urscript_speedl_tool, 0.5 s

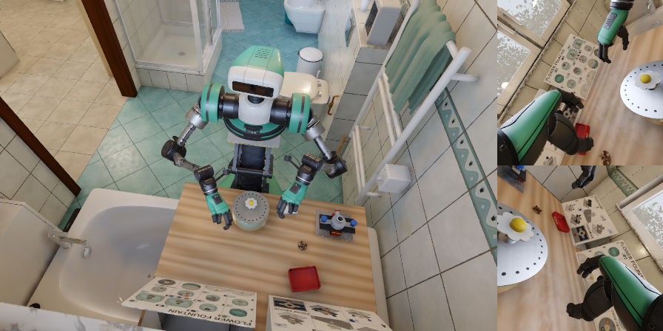R -83 1088 502, -7 94 -33, 67 -21 -72, 60, tips 15 9 124, 24 84 125, 7 84 126, -10 40 66, -22 39 60. L 189 1003 516, 4 97 -26, 71 15 68, 60, tips 15 -10 125, 24 -84 125, 6 -85 126, -10 -40 66, -21 -39 59. Base. Camera 1220, 3 81 59, 100 -3 0

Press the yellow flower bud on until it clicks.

speedl(in_tool([0.000, 0.000, 0.000, 0.00, 0.00, 0.00]), a=5) # right
rq_move(95) # right
set_thumb([0.000, 0.000, 0.000]) # right
set_index([0.000, 0.000, 0.000]) # right
set_middle([0.000, 0.000, 0.000]) # right
set_ring([0.000, 0.000, 0.000]) # right
set_little([0.000, 0.000, 0.000]) # right
speedl(in_tool([-0.084, 0.024, 0.044, 0.06, -0.14, -0.18]), a=5) # left
rq_move(96) # left
set_thumb([0.000, 0.000, 0.000]) # left
set_index([0.000, 0.000, 0.000]) # left
set_middle([0.000, 0.000, 0.000]) # left
set_ring([0.000, 0.000, 0.000]) # left
set_little([0.000, 0.000, 0.000]) # left
set_base([0.000, 0.000, 0.000])
